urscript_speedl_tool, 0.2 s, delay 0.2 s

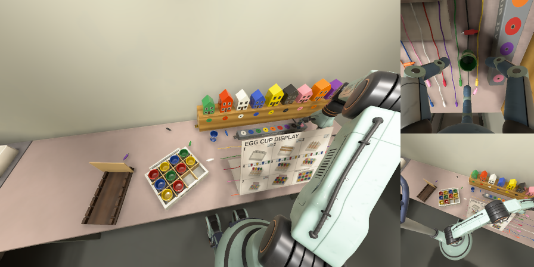R 590 585 442, 0 100 0, 37 0 93, 76, tips 0 -46 147, 40 23 147, -40 23 147. Base. Camera 685, 0 80 60, 100 0 0

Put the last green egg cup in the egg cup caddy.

speedl(in_tool([0.005, 0.002, 0.081, 0.00, 0.00, 0.00]), a=5)
rq_move(137)
set_thumb([0.000, 0.000, 0.000])
set_index([0.000, 0.000, 0.000])
set_middle([0.000, 0.000, 0.000])
set_base([0.000, 0.000, 0.00])
